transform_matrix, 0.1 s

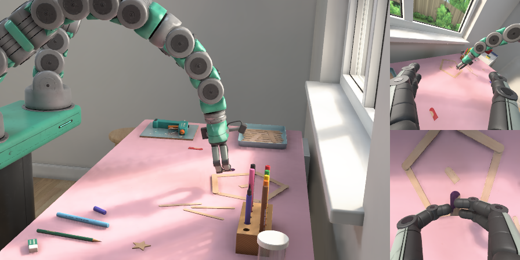R 750 -72 46, 22 5 -97, 8 -100 -3, 8, tips 0 -15 130, 12 6 128, -12 13 132. L 592 257 280, 63 -73 -26, -65 -68 35, 126, tips 0 75 145, 12 -74 147, -12 -74 147. Camera 956 -1428 545, -21 94 -27, 97 22 3
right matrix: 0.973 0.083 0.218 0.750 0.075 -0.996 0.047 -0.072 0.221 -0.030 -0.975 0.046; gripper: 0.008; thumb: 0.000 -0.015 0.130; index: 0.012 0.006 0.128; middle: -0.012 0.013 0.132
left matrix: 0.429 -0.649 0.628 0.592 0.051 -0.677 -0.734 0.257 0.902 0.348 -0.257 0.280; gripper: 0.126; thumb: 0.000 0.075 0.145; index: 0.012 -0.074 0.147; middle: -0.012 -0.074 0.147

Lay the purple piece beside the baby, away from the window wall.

right matrix: 0.982 0.168 0.082 0.756 0.167 -0.986 0.017 -0.066 0.084 -0.003 -0.996 0.022; gripper: 0.000; thumb: 0.000 -0.010 0.127; middle: -0.012 0.005 0.127
left matrix: 0.430 -0.650 0.627 0.592 0.051 -0.676 -0.735 0.257 0.902 0.348 -0.257 0.280
